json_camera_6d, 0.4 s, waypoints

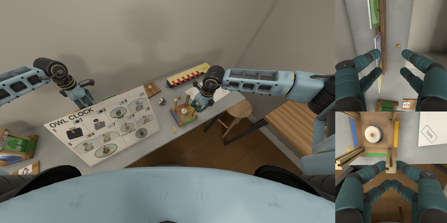R 174 -20 611, 1 48 88, 87 -44 23, 10, tips 19 -13 131, 19 13 131, -19 6 128, -19 -6 128. L -418 -44 594, 0 50 87, 50 75 -43, 34, tips 19 25 131, 19 -25 131, -19 -24 131, -19 25 131. Base. Head 0 60. Camera 669, 0 -50 -87
{"right": {"position": [0.174, -0.020, 0.611], "rotation": [-0.492, -0.763, 0.418, 0.870, -0.436, 0.228], "gripper": 0.010, "thumb": [0.019, -0.013, 0.131], "index": [0.019, 0.013, 0.131], "middle": [-0.019, 0.006, 0.128], "ring": [-0.019, -0.006, 0.128]}, "left": {"position": [-0.418, -0.044, 0.594], "rotation": [0.864, -0.437, 0.252, 0.504, 0.749, -0.430], "gripper": 0.034, "thumb": [0.019, 0.025, 0.131], "index": [0.019, -0.025, 0.131], "middle": [-0.019, -0.024, 0.131], "ring": [-0.019, 0.025, 0.131]}, "base": [0.000, 0.000, 0.000], "head": [-0.001, 1.049]}

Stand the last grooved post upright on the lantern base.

{"right": {"position": [0.174, -0.015, 0.620], "rotation": [-0.492, -0.764, 0.418, 0.871, -0.436, 0.227], "gripper": 0.000, "thumb": [0.019, -0.001, 0.126], "index": [0.019, -0.007, 0.121], "middle": [-0.019, -0.004, 0.123], "ring": [-0.019, 0.004, 0.123]}, "left": {"position": [-0.418, -0.044, 0.593], "rotation": [0.864, -0.437, 0.252, 0.504, 0.749, -0.430], "gripper": 0.035, "thumb": [0.019, 0.026, 0.131], "index": [0.019, -0.026, 0.131], "middle": [-0.019, -0.023, 0.130], "ring": [-0.019, 0.024, 0.131]}, "base": [0.000, 0.000, 0.000], "head": [0.003, 1.046]}
